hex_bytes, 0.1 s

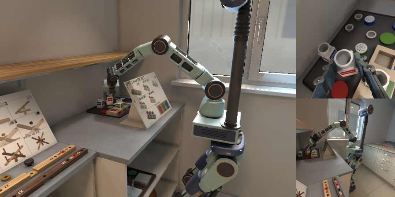R -268 429 1501, -21 70 68, 95 0 30, 43. Base. Camera 534, 0 28 96, 100 -1 0

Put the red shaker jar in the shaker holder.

78F7E27907508088A6B8C800800800
